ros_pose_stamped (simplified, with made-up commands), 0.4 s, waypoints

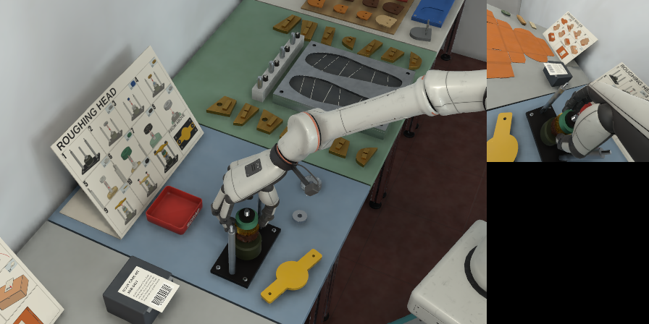R 556 314 119, 0 0 -100, 63 78 0, 49, tips 21 33 176, 34 103 178, 9 102 177, -14 57 87, -30 57 78. Base. Camera -92 1006 1350, 47 -49 -73, -72 -69 0
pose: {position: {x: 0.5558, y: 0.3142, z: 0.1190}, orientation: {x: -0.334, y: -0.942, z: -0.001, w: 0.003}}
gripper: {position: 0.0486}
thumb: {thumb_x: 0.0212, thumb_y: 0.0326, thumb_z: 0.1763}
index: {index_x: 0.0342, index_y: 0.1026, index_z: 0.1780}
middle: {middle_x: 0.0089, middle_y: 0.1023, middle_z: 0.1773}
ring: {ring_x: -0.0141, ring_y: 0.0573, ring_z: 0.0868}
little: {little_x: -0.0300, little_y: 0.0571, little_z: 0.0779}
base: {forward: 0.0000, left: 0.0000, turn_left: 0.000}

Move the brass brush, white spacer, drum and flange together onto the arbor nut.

pose: {position: {x: 0.5556, y: 0.3142, z: 0.1672}, orientation: {x: -0.335, y: -0.942, z: -0.001, w: 0.002}}
gripper: {position: 0.0341}
thumb: {thumb_x: 0.0241, thumb_y: 0.0612, thumb_z: 0.1692}
index: {index_x: 0.0325, index_y: 0.0872, index_z: 0.1750}
middle: {middle_x: 0.0085, middle_y: 0.0889, middle_z: 0.1734}
ring: {ring_x: -0.0139, ring_y: 0.0589, ring_z: 0.0812}
little: {little_x: -0.0301, little_y: 0.0583, little_z: 0.0744}
base: {forward: -0.0001, left: 0.0000, turn_left: 0.000}
